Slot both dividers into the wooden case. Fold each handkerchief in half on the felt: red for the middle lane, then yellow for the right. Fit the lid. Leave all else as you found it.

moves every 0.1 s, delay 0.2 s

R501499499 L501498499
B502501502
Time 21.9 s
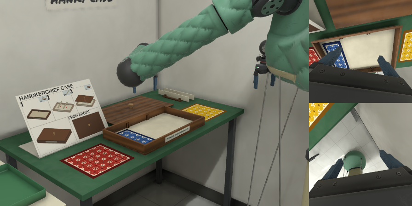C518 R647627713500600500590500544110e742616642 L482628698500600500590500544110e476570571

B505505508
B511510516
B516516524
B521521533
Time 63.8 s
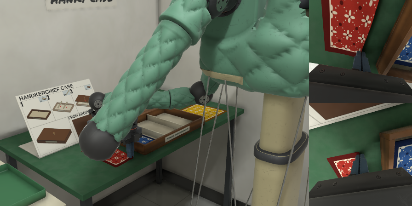C518 R429674633500600500565500576002e555616653 L469674599500600500565500576002e460597475

R498455496 L497456495
R499451498 L499452498
R502451502 L502450501e485488503
R505450505 L505451505e486491508
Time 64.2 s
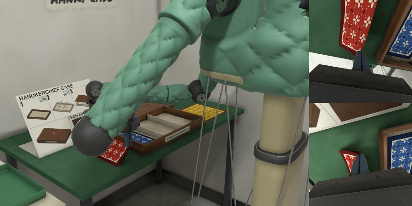C518 R427658630499600500565500576002e552614655 L467658596500600500565500576002e456591472

R512456513 L512456513e490499518
R519464521 L519464522e494509528
R525477529 L525477530
R529489534 L529489534
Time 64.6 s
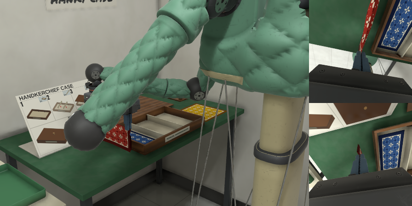C518 R429639632499600500565500576002e550612658 L468639598500600500565500576002e451588474

R531497536 L531497537
R530499536 L530499536
R530499536 L530499535
R530498536e526499524 L531499535
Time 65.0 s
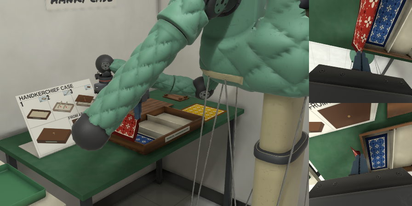C518 R439633646499600500565501576002e559614667 L479633612500600500565500576002e452597491

R531499535e526498524 L531498535
R531499536e527498523 L530499536e508512546
R530499536 L531499536e495501548
R529499535 L530499536e495498548
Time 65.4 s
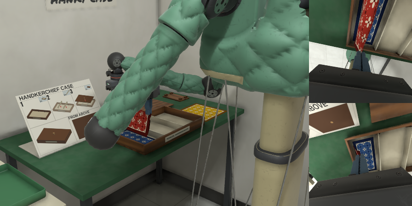C518 R451633661500600500565500576002e572614676 L490633626500600500565500576002e457605509

R530501535500501500500 L529499535e500499547
R529503533 L528503532e498496544
R519512521 L519512521e495495527
R508522508 L508522508e499499508
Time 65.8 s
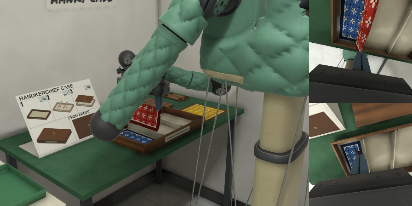C518 R463634675500600500565500576002e584614684 L502634641500600500565500576002e457606528

R503527501 L503527501
R503525503 L503525502501500500500
R509520508 L509520509
R515516515 L514516515
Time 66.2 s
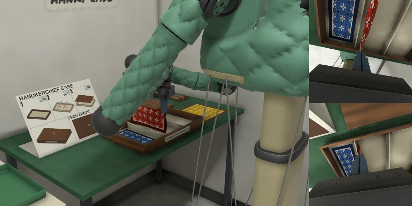C518 R468642682500600500566500575002e591615686 L507641647500600500565500576002e457606534

R518516519 L518517519
R519519521 L519519520
R518522520 L519522519
R518523518 L517523517
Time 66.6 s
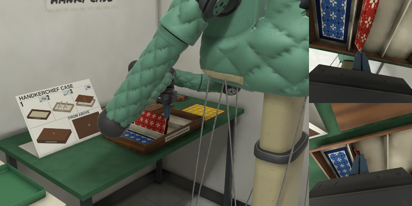C518 R473649687500600500566500575002e598615688 L512650653500600500565500576002e462609539

R515524515 L515524515e513504518
R513524513 L512524513e511503515
R511525511 L511524512e511503514
R510525509 L510525510
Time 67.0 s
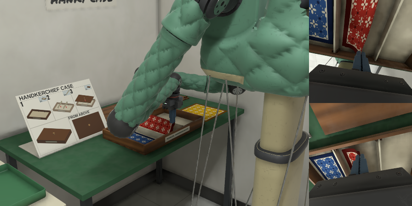C518 R480660695500600500566501575002e606614689 L519660661500600500565500576002e469612546

R509522508 L509523509
R508518507 L508519507
R505511504 L505511503
hold
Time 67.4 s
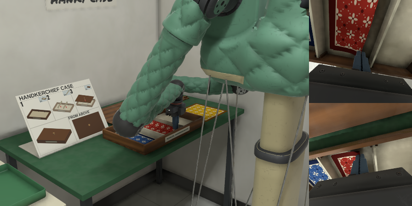C518 R484669699500600500566501575002e610615689 L523669665500600500565500576002e474614550

hold
hold
hold
hold
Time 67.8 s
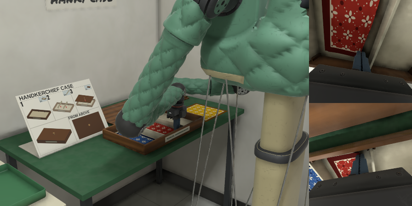C518 R485673701499600500566501575002e611615689 L524673667500600500565500576002e475614551

R500498499
R499498498 L500499499
hold
hold
hold
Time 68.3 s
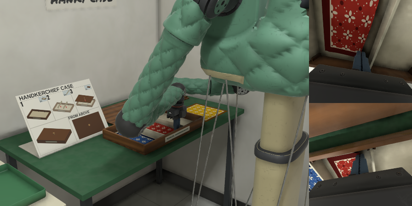C518 R485673701499600500566501575002e611615689 L524673667500600500565500576002e475614551

R500499499500500500512 L500498499500500500512
hold
hold
R500498498
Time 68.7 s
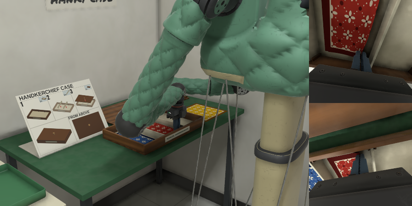C518 R485673701500600500566501575004e611615689 L524673667500600500565500576014e475614551

R500496498 L500497499
R501486498 L500487498
R501474499500500500512 L500474498500500500512
R500461499 L500461499e491493507
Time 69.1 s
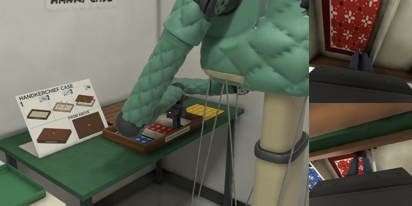C518 R485673701500600500566501575014e611615689 L524673667500600500565500576014e475614551

R500456499500500500509 L500456499500500500521e490492510
R500459500 L500460499e491493510
R500469499 L501470499
R500482498 L501482499
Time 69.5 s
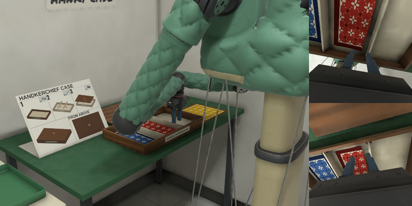C518 R485660701499600500566501575035e611613691 L524659667500600500565500576035e472612552

R500492498
hold
hold
hold
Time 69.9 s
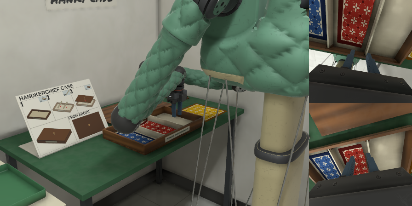C518 R485652701499600500566501575035e610612693 L524652667500600500565500576035e471611554

B500501493
B501503481
R501499499 B501506467
B501507453
B501509441
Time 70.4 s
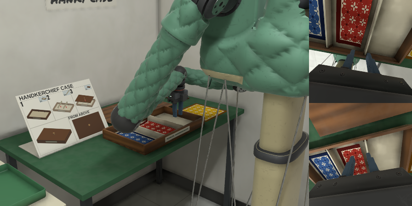C518 R486651702500600500567501575035e613612692 L525652668500600500566500575035e470611556

B501510431
B501511425
B502511421
B502512422
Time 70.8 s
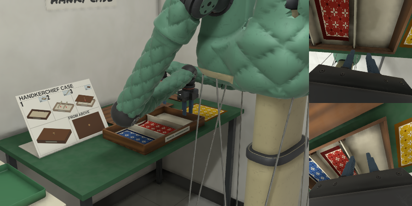C518 R508652714499600500578501563035e631612685 L541652674500600500578500563035e469611572

B501512423
B501510430
B501509437
B501508448
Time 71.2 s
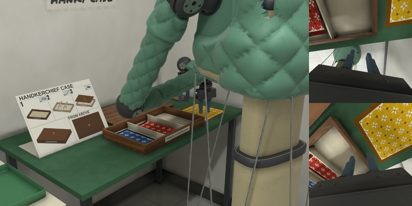C518 R541652725499600500590501544035e653612669 L564652679500600500590500544035e470611596

B501506458
B501504473
hold
hold
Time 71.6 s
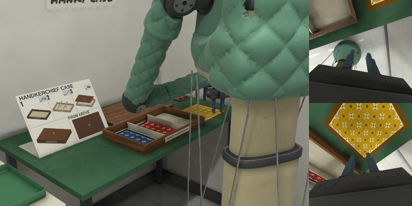C518 R564652728499600500596501529035e667612656 L580652679500600500595500530035e475611611

hold
R501498499500499500500 L488498499500499500500 B500500500
R504498499500497500500 L476499500500498500500
R505498500500495500500 L460499501500497500500
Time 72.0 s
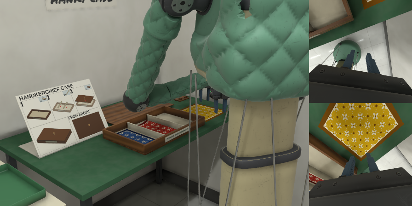C518 R567652729499600500596501527035e668612654 L582652679500600500596500528035e475611613

R506499501500494500500 L451499501500497500500
R507499501500494500500 L445499502500496500500e460489485
R507499500500493499500 L444500502500496500500e460487485
R507498500501493499500 L445499502500496500500e462487484
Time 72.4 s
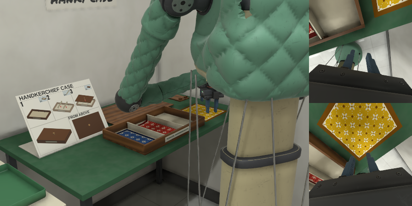C518 R569651729499600500594501533035e671611654 L568651680500600500595500531035e465610608

R507498501501493500500 L446499502500496500500e464488483
R509498501500493500500 L445499505500496500500e466487484
R509499501500493500500 L446499510500495500500e469486486
R509500501500492500500 L450500519500494500500e478487494
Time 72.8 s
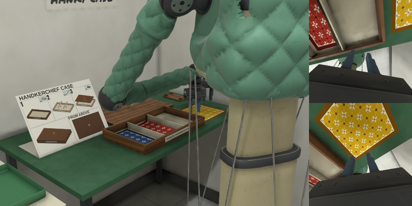C518 R572652730500600500591500542035e674609656 L546652681500600500593500536035e449605600

R509502501500491500500 L458502528500492500500e488489503
R510503502500491500500 L472503540500491500500
R509504502500492500500 L486504549501491501500
R508505501500493500500 L502504553501492501500
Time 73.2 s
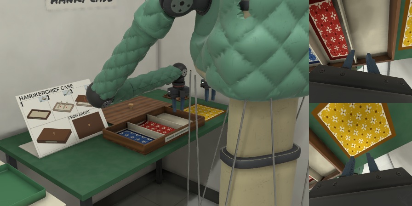C518 R576652731500600500585500552035e679606657 L525652688501600500590500544035e439600596

R507504501500494500500 L512504552500493500500
R507504500500494500500 L518503550500493500500
R506504500500494500500 L520504550501493500500e537497543
R505504500500495500500 L520504549501493500500
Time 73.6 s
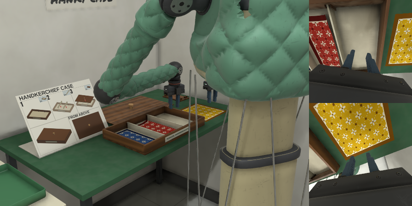C518 R580655732500600500579500561035e682604657 L523655709500600499584500554035e447600608

R504503500501496500500 L520504550501493500500
R505503500501495500500 L520503549501493500500
R505504499500495500500 L521503550501493500500
R505504500500495500500 L521503550501493500500
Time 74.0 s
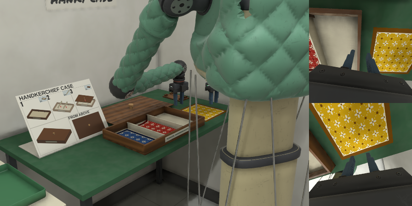C518 R582657732500600500575500566035e684603658 L531657730500600499578500563035e462598624

R504504500500495500500 L521504549501493501500e548481543
R505504500500495500500 L519504547501494501500e548477542
R504503499500496500500 L518503546501494500500e550474541
R503502499500497500500 L515501536501495500500
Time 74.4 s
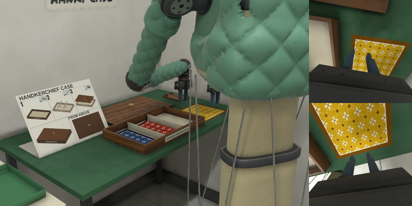C518 R584659733500600500570500571035e686602658 L538659748500600499572500569035e479594640

R502501499500497500500 L511500525501496500500
L505499512
hold
hold
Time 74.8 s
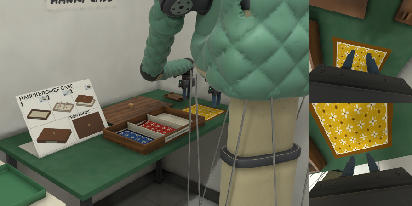C518 R586661733500600500566500575035e688601658 L545661766500600499566501575035e494585652

L500497498501500500500
L500498499
hold
hold
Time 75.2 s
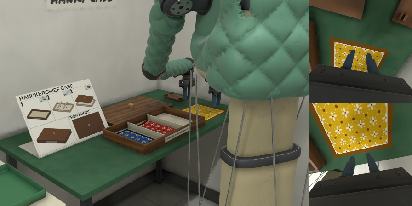C518 R586661733500600500565500576035e688601658 L546661768500600500565500576035e495585653

R501499499
hold
hold
hold
